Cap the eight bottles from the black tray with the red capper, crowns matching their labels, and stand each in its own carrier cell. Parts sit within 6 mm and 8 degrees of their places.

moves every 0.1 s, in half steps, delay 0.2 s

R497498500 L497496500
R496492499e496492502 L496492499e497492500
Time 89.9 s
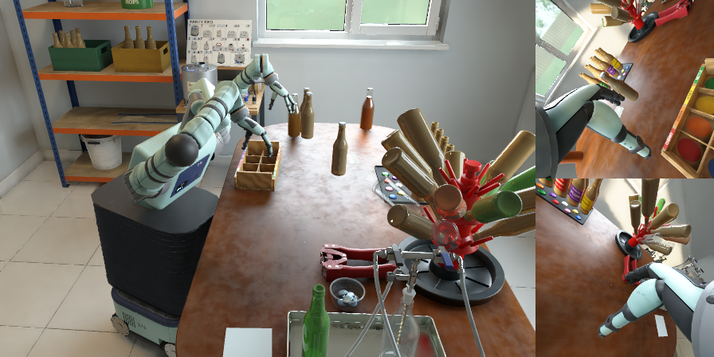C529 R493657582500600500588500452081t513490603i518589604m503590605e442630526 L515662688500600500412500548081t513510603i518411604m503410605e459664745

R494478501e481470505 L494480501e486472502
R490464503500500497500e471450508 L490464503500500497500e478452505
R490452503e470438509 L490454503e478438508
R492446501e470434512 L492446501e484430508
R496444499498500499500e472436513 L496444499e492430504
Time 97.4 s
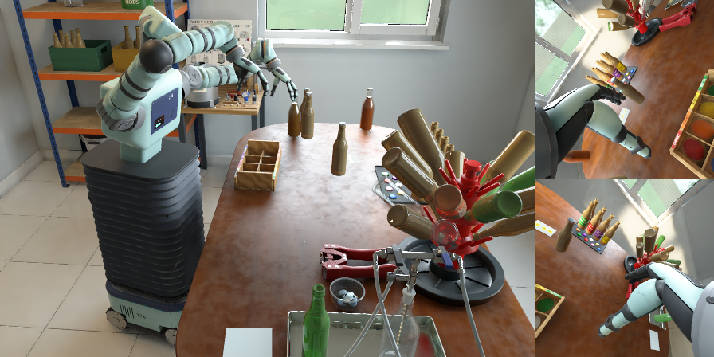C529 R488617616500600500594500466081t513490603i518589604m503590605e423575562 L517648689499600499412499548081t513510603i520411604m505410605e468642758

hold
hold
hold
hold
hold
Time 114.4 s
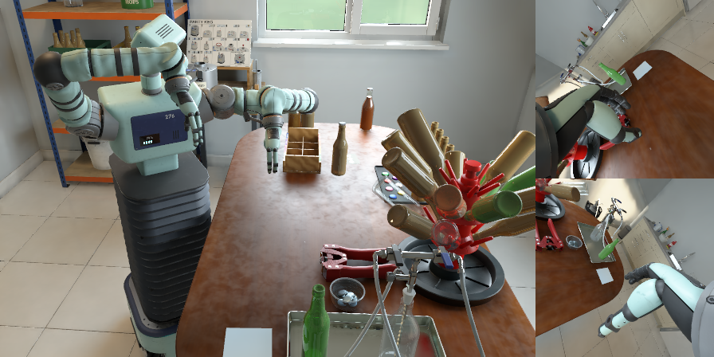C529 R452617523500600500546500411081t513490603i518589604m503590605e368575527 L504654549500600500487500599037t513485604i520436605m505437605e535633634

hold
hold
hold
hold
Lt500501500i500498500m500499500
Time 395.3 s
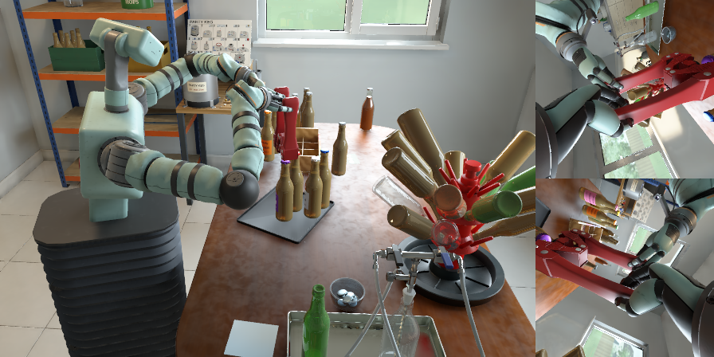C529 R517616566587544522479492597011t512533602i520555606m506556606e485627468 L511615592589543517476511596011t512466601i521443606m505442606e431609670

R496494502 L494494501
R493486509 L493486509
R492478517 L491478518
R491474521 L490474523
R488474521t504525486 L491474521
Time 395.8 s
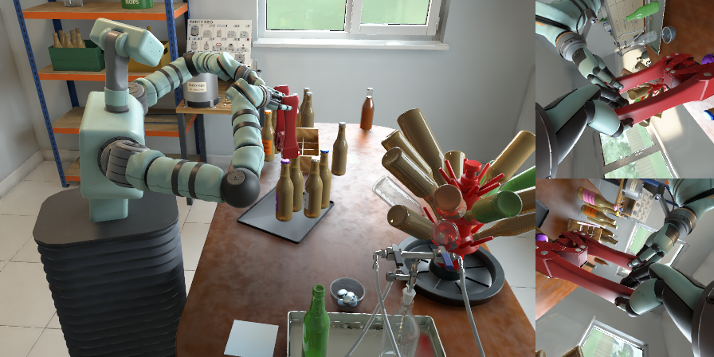C529 R517614567587544522479492597011t512533602i520555606m506556606e485626469 L511614594589543517476511597011t512466601i521443606m505442606e430609670

R493482512 L494482513
Lt503477487
R497496498
hold
B500501501
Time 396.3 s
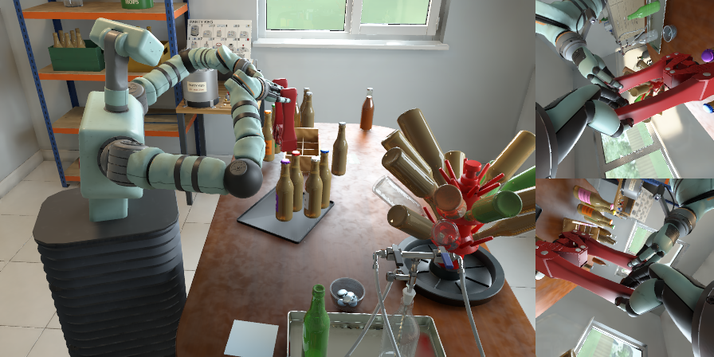C529 R516610571587544522479492597010t512533602i520556606m506557606e487623474 L510610598589543517476511597011t511465601i521443606m505442606e426606672

B501506504
B503516509
R495496506498502499500 L495496506 B505528516
B507539522
B508549528
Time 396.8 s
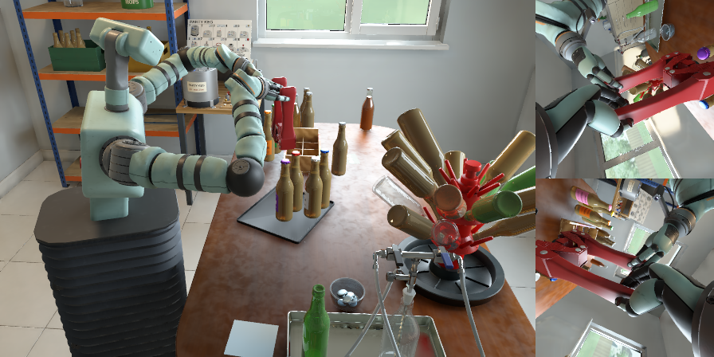C529 R515610576587544524477492597010t512533602i520556606m506557606e487623479 L508610602588543519474510596011t511465601i521443606m505442606e424606676

B509555532
B509560535
B509563536
B509563536
B510561535
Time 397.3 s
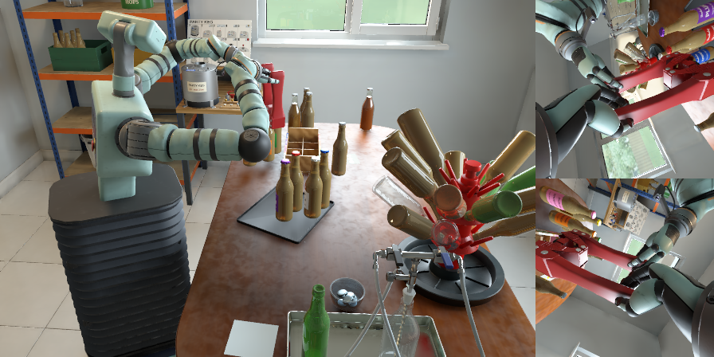C529 R507610623584544533466493594011t512533602i520556606m506557606e491623518 L497610649585543529463511592011t511465601i521443606m505442606e407606707

B509556533
B508550529
B507542525
B505532519
B503520512
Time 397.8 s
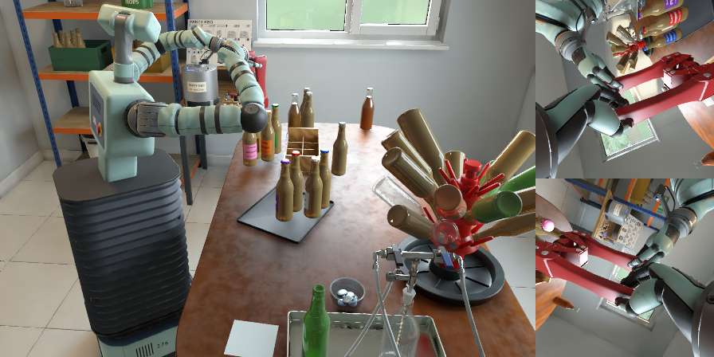C529 R492610670579544543455493589011t512533602i520556606m506557606e490623565 L479610694581543539452511587011t511465601i521443606m505442606e382606741

Rt503525485i498485495m499487495 B501508505
hold
hold
hold
hold
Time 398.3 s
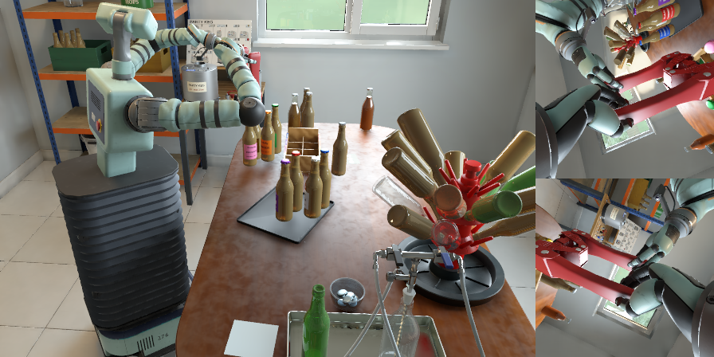C529 R488610679577544546452492588010t511533602i520556606m505557606e488623578 L475610703580543542449511586011t511465601i521443606m505442606e374606751

hold
Lt503476486i498513496m500514495
hold
hold
hold
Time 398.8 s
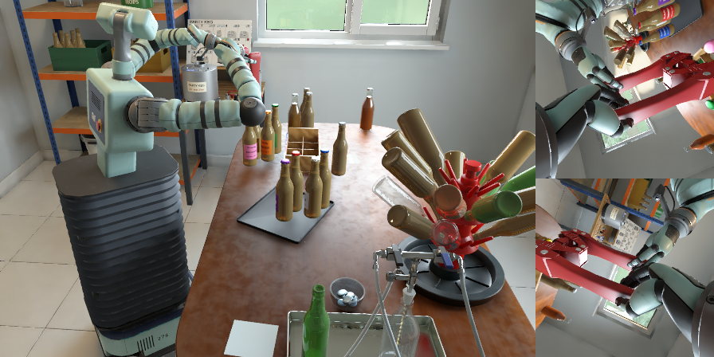C529 R488610680577544546452493588010t511533601i520556606m505557606e488623579 L474610704580543542449511586011t511465601i521443606m505442606e373606751

hold
Le498486499
Le488464493
Le487458490
Le490464490
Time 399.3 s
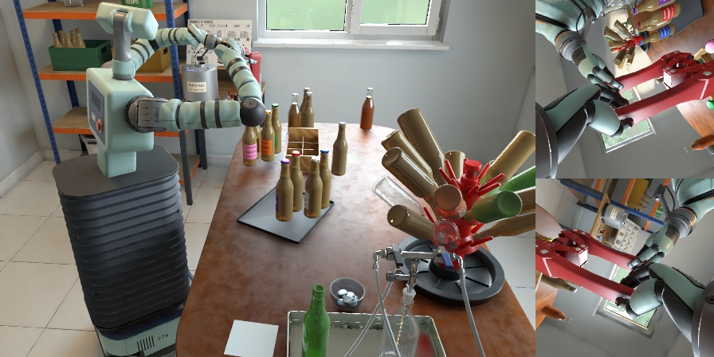C529 R488610680577544546452493588010t511533601i520556606m505557606e488623578 L475610703580543542449511586011t511465601i521443606m505442607e373605750

hold
hold
hold
hold
Re500526516
Re499548530
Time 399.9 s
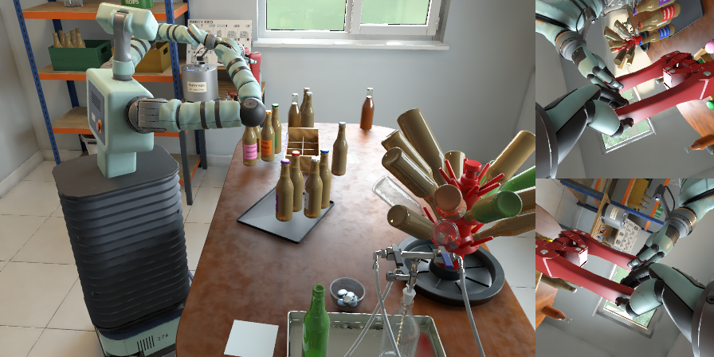C529 R488610680577544546452493588010t511533601i520556606m505557606e488623579 L475610703580543542449511586011t511465601i521443606m505442607e370598749

Re498550534
hold
hold
hold
hold
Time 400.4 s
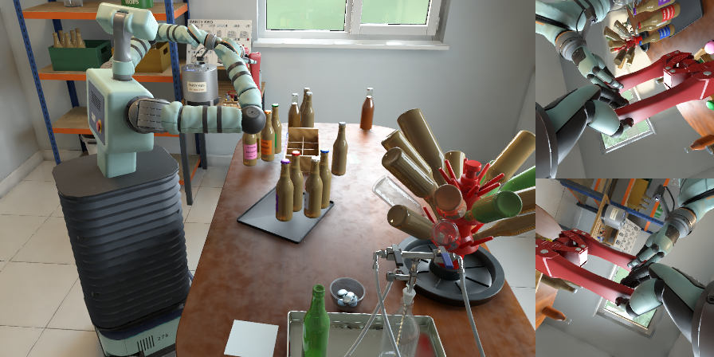C529 R488610680577544546452492588010t511533601i520556606m505557606e488631584 L475610703580543542449511586011t511465601i521443606m505442607e370598749

R505492504 L505492504
R514490514 L516488512
R529484525 L530484524
R541480535 L540480534
R550476540e495498539 L549476541
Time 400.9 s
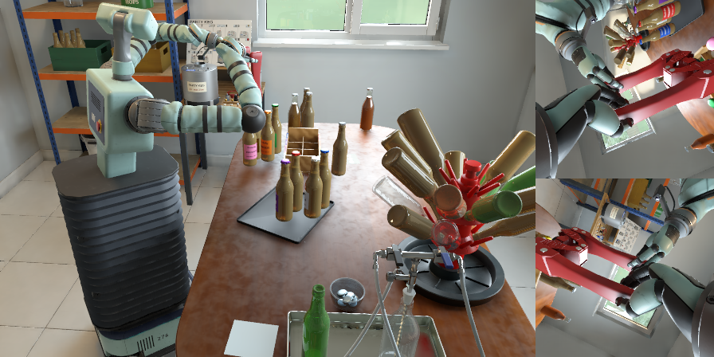C529 R490609681577544546452493588010t511533601i520556606m505557606e488631585 L476609705580543542449511586011t511465601i521443606m506441607e371597749

R555474543 L554474545
R557472545 L555472546
R554472545501500498500 L554472545
R551474542 L549474541
R546476536 L543476536
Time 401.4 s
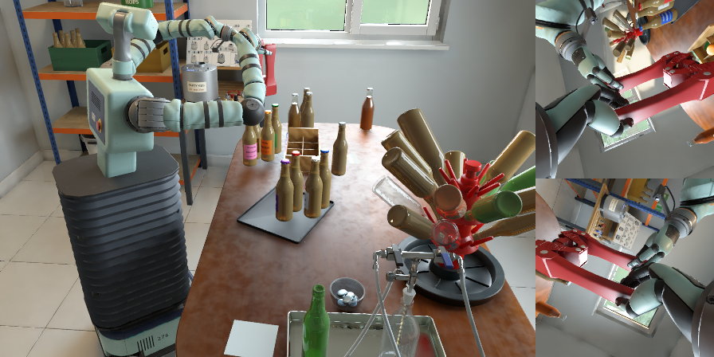C529 R504604693577544546452493588010t511533601i520556606m505557606e487628596 L491604716580543542450511586011t511465601i521443606m506442607e378596746

R531480525 L530480526e534508486
R519486515t504526485m500487496 L519486515e524504489
R506490505 L508490506e513502493
Le505502497
hold
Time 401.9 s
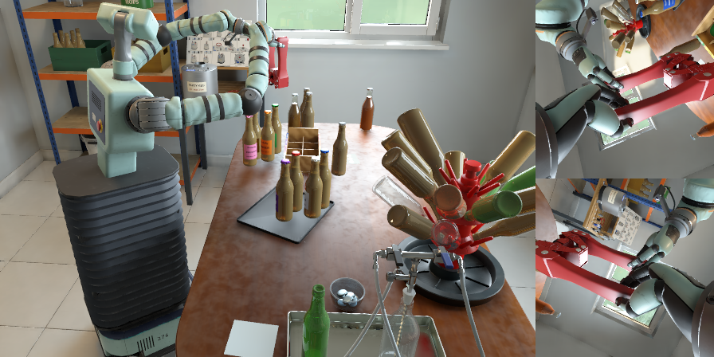C529 R516600702577544546452493587010t511534601i520556606m506557607e484623605 L502600726580543542450511586010t511465601i521443606m506442607e386597742

hold
hold
hold
Lt503476485i498513497
hold
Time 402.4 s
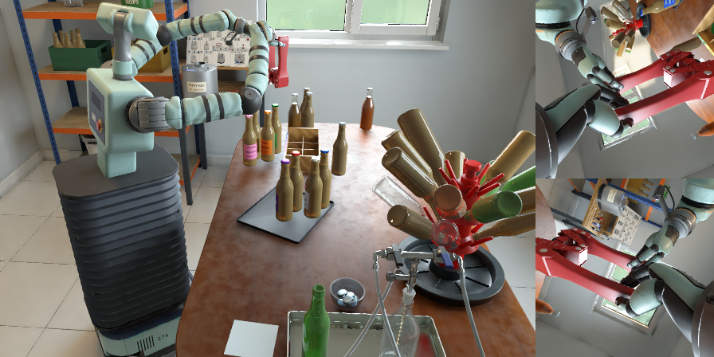C529 R516599703577543546452492587010t511534601i521556606m506557607e484623605 L503600726580543542449511586011t511465601i521443606m506441607e387597742

hold
R497504498 L495504496
R497514498 L494514498501498498500
R495526496501498498500 L494526498
R495536496 L493536499500498497500
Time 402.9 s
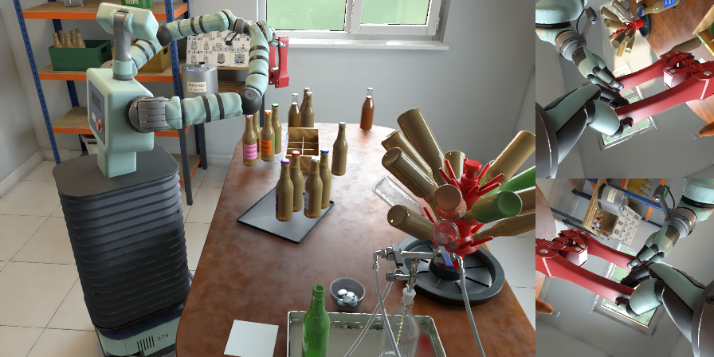C529 R516600703577543546452492587010t511534601i521556606m506557607e484623605 L503600726580543542450511586010t511464601i521442606m506441607e386597742

R494544498501500498500 L491546498
R494548498501500498500 L491548498501498498500
R492548497501498498500 L491546498501498498500
R492542497501498498500 L491540498501498498500
R494530498 L491530498
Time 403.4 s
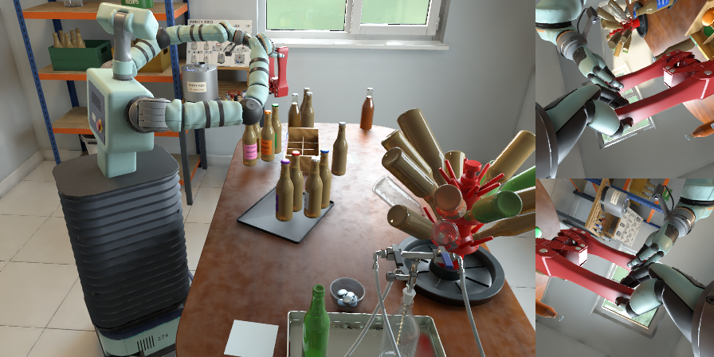C529 R515612703577542548451492587010t511534601i521556606m506557607e485632602 L501612726580541543449512585010t511464601i521442606m506441607e384601745

R497518498 L492518497501500498500
R495506496 L495508496
L497500498
R498496496
hold
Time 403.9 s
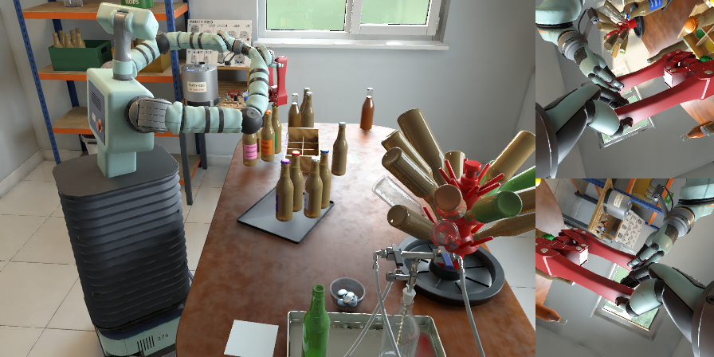C529 R515620703577541549450491586010t511534601i521556606m506557607e485638600 L500620726581540543449512585010t511464601i521442606m506441607e383606747

hold
hold
hold
hold
R497502498500500497500 L497504498
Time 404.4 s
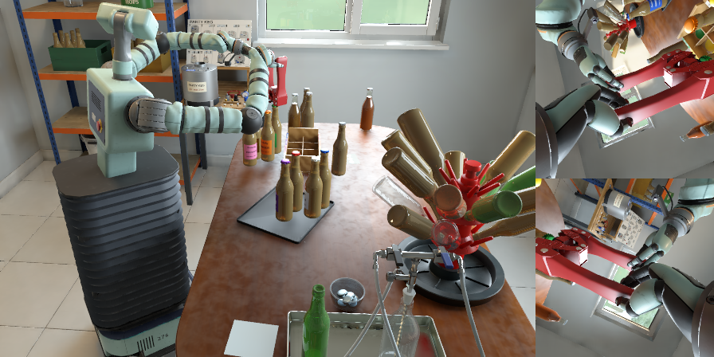C529 R515620703577541549450491586010t512534601i521556606m506557607e485638600 L500620726581540543449512585010t511464601i521442606m506441607e383606747

R497510500 L498512499500500497500
R498512499500502497500i498485496m498486495 L498514499
R497510498 L497510498
R497506498 L495506496
R498502496 L495502496
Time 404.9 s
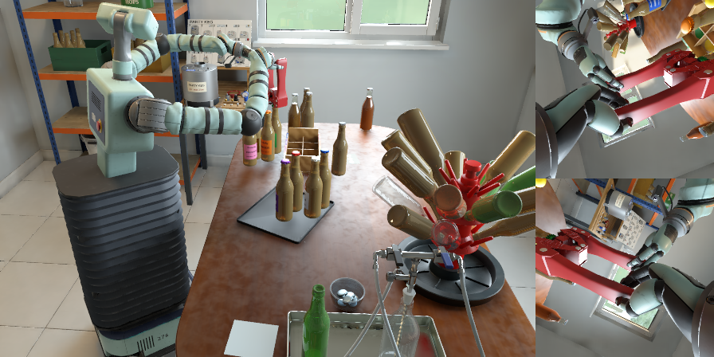C529 R515622703578540549450492586010t511534601i521556606m506557607e484640600 L501623727581539543449513585010t511464601i521442606m506441607e383608747

R497500495 L497500498
R497500498 L498500496
R497500498 L498502496
R497500498 L497502498
R498500496
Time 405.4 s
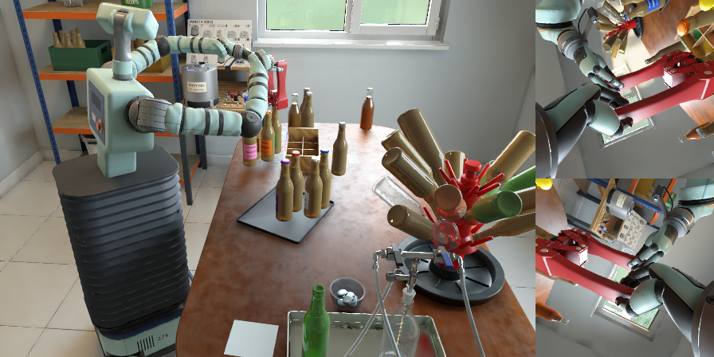C529 R515624703578540549450492586011t511534601i521556606m505557607e484641599 L501624727581539543449513585010t511464601i521442606m506441607e383610748

R498500496 L497498498
hold
R497496498
hold
L495496496
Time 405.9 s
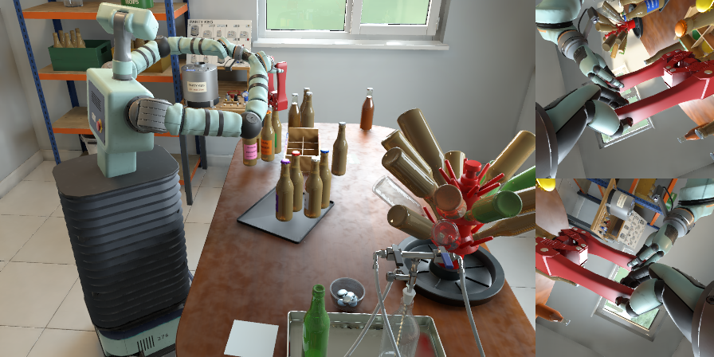C529 R515625703578540549450492586011t511534601i521556606m505557607e484642599 L501626727581539543449513585010t511464601i521442606m506441607e383611748

hold
hold
R497500498 L497500498
R501504493502500501500 L494504501498498499500
R511506476515500510500 L484506518485498490500
R525508456531502519500 L472510539469500481500
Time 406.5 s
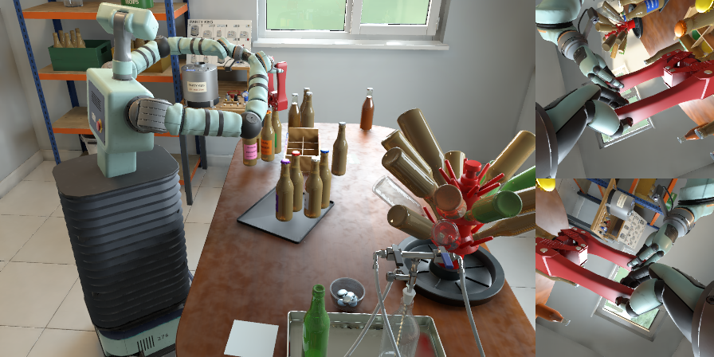C529 R515626703578540549450492586011t511534601i521556606m505557607e484642599 L500626727581539543449513585010t511464601i521442606m506441607e383611748

R534518440543502526500e488574444 L462520554457500474500
R540528430552500531500e477586436 L456530565449500468500
R543542427557500535500e468584434 L454542568443498463500
R541552428560500537500e464572436 L456554569441498461500
R538560436558500536500e452582464 L459564562443498463500
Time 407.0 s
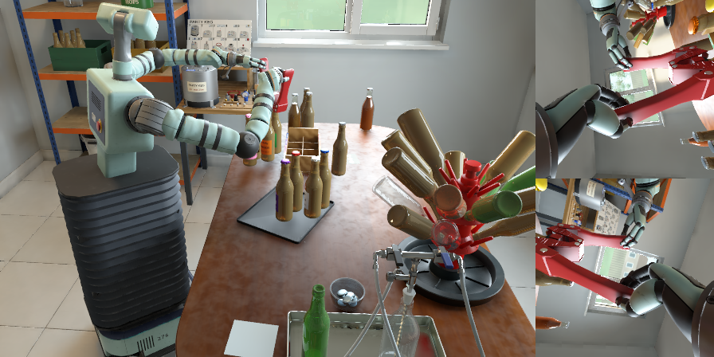C529 R522631691570537561455456578010t511534601i521556606m505557607e481657586 L493631738588535531455548575010t511464601i521442606m506441607e372628754

R537568443556502536500e420612524 L464570553444498464500
R529570454552502534500e397616572 L471572543448500466500
R521570463549502531500 L478572534451500469500t505476485m499516494
R515572471543500529500i497483494m499483493 L483574528454500474500i498515496m498518493
R512570479540500527500t505515492i496478492m499478489 L488572519457500477500t505487494i496521493m498522490
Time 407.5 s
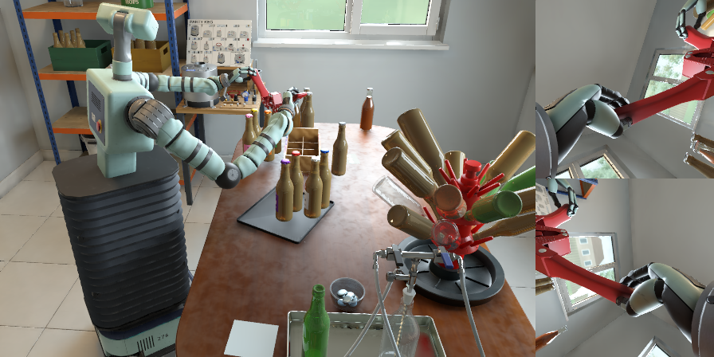C529 R531647676559521578478411540010t511535601i522557607m505559608e463683584 L484648753598516516480591536010t510463600i522441606m506439607e364654751

R511568486534500524500 L493568512462500480500
R509562492531498522500t505513493 L498564509465502483500
R505558497527498521500 L501562508470502486500
R504548501522498517500m498478491 L502552504474502487500t505485492
R500536503519498512500 L503540500477502490500m500520492
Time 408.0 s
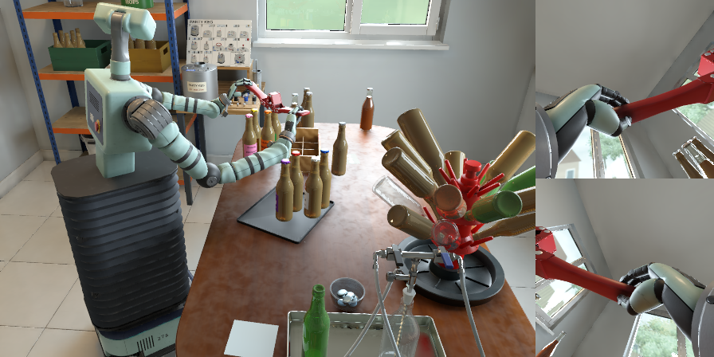C529 R534663671555502584500400503010t512537600i523559606m506561607e447691602 L480663757599497511503600499010t511462600i522441606m505438607e370668742

R498520503514498508500t504519490m499482492 L501524496485500493500t505482490i497517494
R499500502494498501500t504517491m498480491 L501504496503500505500t505484492i496519494
R503474502473498489500t504516492m498478491 L504478498522500517500
R501440508457498477500 L508446496537500527500i496519494e463448550
R490408513446498465500t505521489i496483494m499484493 L507414485551500532500t505480489i497516494m499516493
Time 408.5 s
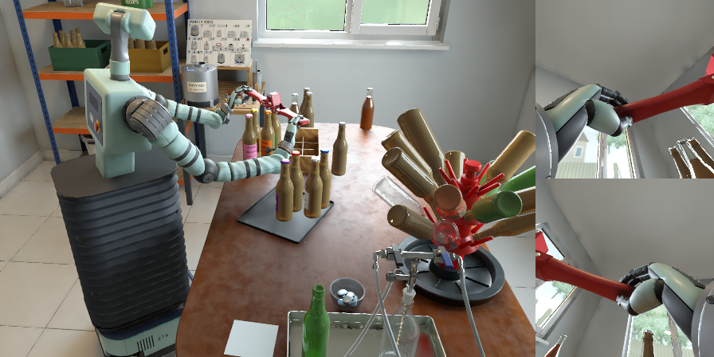C529 R534669670554496584509401490010t512536601i523558606m506560607e445690607 L480669758599491510510598486010t511462600i522441606m506438607e374673737

R475392521440498460500t505524488i496485495m499487495 L508396468560500537500t505478488i498514495m499514494
R467390535435500456500 L516392457565500541500
R463400550433500455500 L529402447569500542500
R460414560433500455500e620358434 L538414438569500542500
R454426568432500457500e585372496 L544426431566498542500
